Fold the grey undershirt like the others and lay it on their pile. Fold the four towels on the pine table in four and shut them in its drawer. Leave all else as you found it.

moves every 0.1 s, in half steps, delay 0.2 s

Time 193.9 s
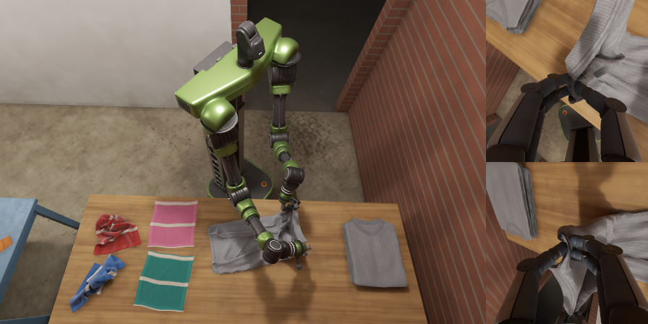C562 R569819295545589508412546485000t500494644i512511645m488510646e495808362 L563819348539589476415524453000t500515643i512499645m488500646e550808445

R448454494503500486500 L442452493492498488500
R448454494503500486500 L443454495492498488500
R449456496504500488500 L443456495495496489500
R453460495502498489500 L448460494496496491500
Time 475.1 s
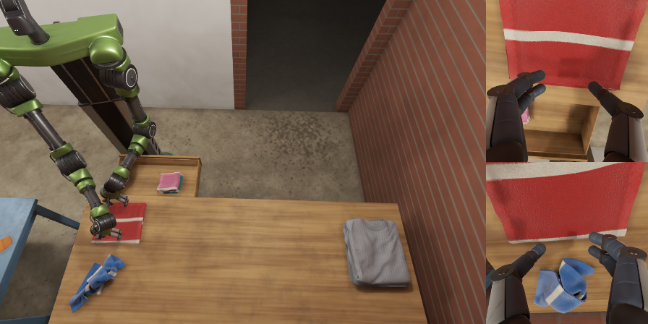C562 R321859321500600493600500501065t500458645i512541646m488541647e290782394 L321859367500598483400500500065t500542646i512459647m488459647e361806460

hold
hold
hold
hold
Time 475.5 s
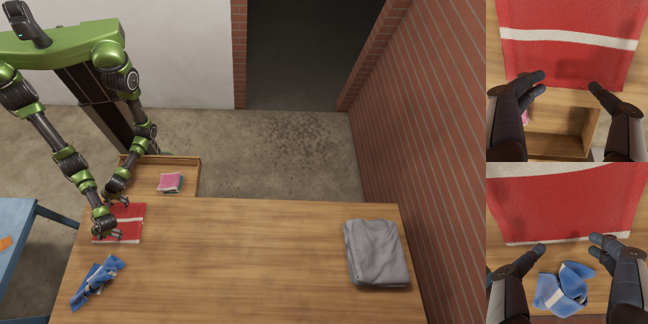C562 R321860321500600493600500501065t500458645i512541646m488541647e290786395 L321860367500598483400500499065t500542646i512459647m488459647e361809460

R498508501 L500508500
R498522501 L500522500
R498536501 L498536501
R499542503 L498542501
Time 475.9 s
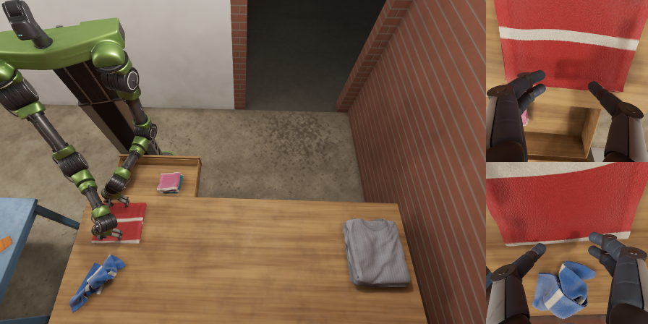C562 R321861321500600493600500501065t500458645i512541646m488541647e290786395 L321861367500598483400500500065t500542646i512459647m488459647e361809460

R499542503 L498544501
R499534503 L499540503499500498500
R501526504 L499540503
R501524504 L499540503
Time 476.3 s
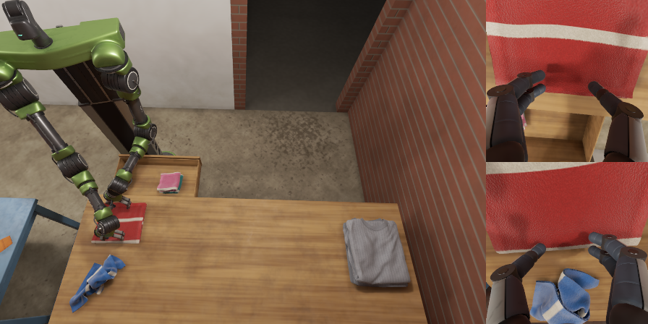C562 R321868321500600493600500501065t500458645i512541646m488541647e292784392 L321868367500598483400500500065t500542646i512459647m488459647e361809460

R499522503 L498534501
R498510504 L498522501
R498500501 L499514503
R498498501 L499508503
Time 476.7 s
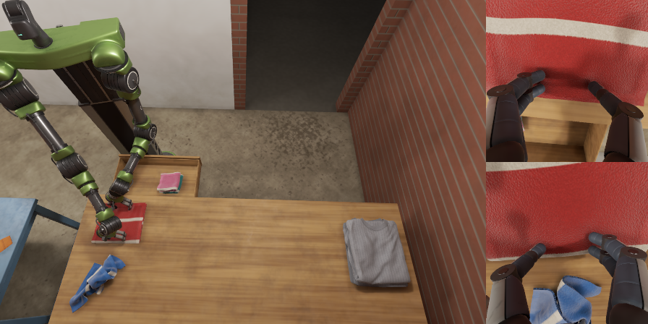C562 R321873321500600493600500501065t500458645i512541646m488541647e294780390 L321873367501598482400501499066t500542645i512459646m488458646e361809459

R499502498 L499506503t500501500m500501502
R500504500 L501506504501498502500
R498504501 L501506504m500502502
L501506504
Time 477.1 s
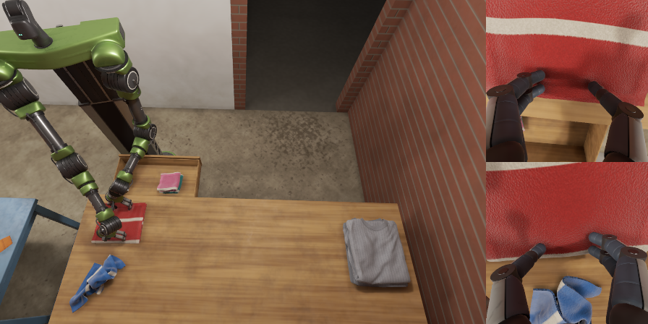C562 R321873321500600493600500501065t500458645i512541646m488541647e294780389 L320873367501598482400501499066t500541645i512459646m488458646e361809459

Lt500501500
hold
Ri500501500
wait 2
Ri500501501m500501500 Lt500502501
R499504503 L501506504
hold
Rt500499500 Lt500501500
L499506503
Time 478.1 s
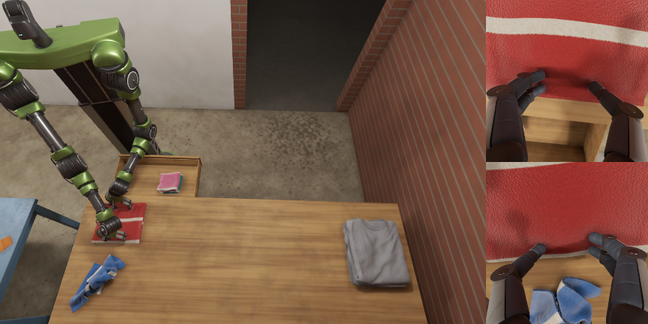C562 R321873321500600493600500501066t500458645i512541647m488541647e294779389 L321873367502598482400501499066t500542646i512459646m488459647e361809459

hold
R497502502i500502500 L499506503501500502500
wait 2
Ri500502500
hold
Rm500502499
Lt500500499
Rt500500501i500502501
Rt500505500i500496500m500495500 Lt500496500i500505500m500505500
Ri500495500m500495501 L501504504t500495500
R498504504t500505500m500495501 Li500505500
R498504504t500505500i500495500m500495501 Lt500495500i500505500m500505500
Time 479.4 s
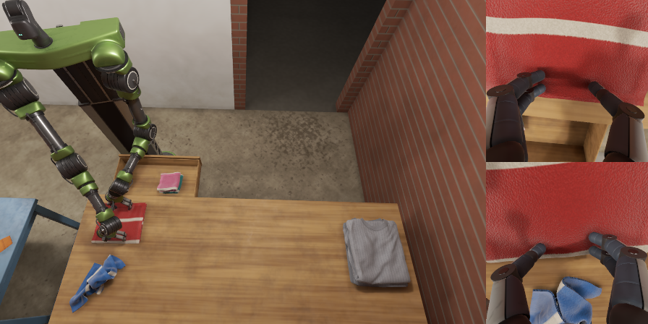C562 R321873321500600493600500501065t500458646i512541647m488541646e294779389 L321873367501598482400501499065t500542645i512459647m488459647e361809459

Rt500505500i500495500m500495500 L498506504t500495500i500505500m500505500
Rt500505500m500495500 Lt500495500i500505500
Rt500505500i500495500m500495500 Lt500495500i500505500m500505500
Rt500505500i500495500m500495500 Lt500495500i500505500
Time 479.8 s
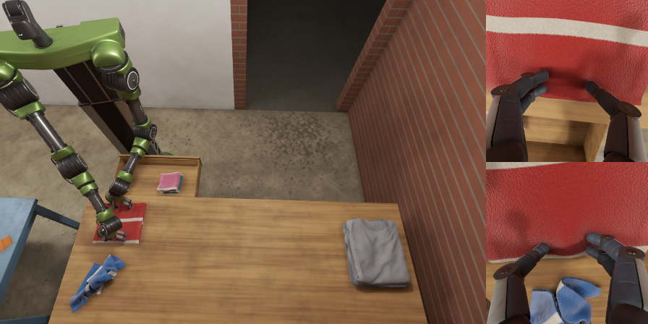C562 R321873321500600493600500501056t500463646i512537646m488537647e294779389 L321873367501598482400501499057t500537645i512465647m488461646e361809459

Rt500505500m500495500 Lt500495500i500505500
Rt500505500i500495500m500495500 Lt500495500i500505500
Rt500505500m500495500 Lt500495500i500505500m500500501
Rt500505500i500496500m500495500 Lt500495500i500505500
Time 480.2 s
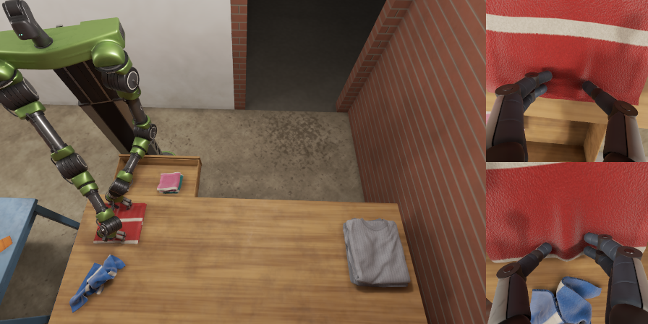C562 R321873321500600493600500501048t500468646i512534646m488533647e294779389 L321873367501598482400501499049t500532645i512470647m488462646e361809459

Rt500505500i500496501m500495500 Lt500495500i500505500
Rt500505500i500496501m500495500 Lt500495500i500505500
Rt500506500i500496500m500495500 Lt500495500i500505500
R497506502t500506500i500495500m500495500 Lt500495500i500506500
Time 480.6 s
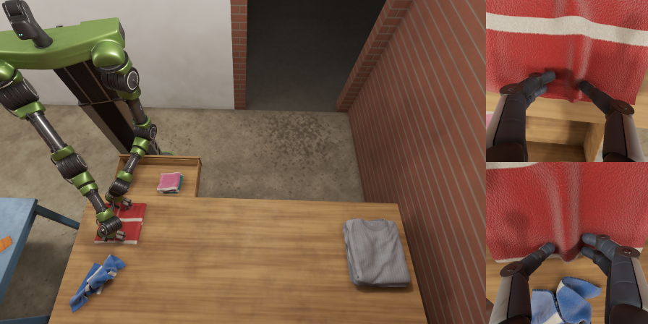C562 R321873321500600493600500501040t500473646i512531646m488529647e294779389 L320873367501598482400501499042t500527645i512475647m488461647e361809459

Rt500506500i500495500m500495500 Lt500495500i500506500
R495504503t500506500i500495500m500494500 Lt500495500i500506500
Rt500506500i500495500 Lt500495500i500507499
Rt500506500i500495500m500494500 Lt500495500i500507499
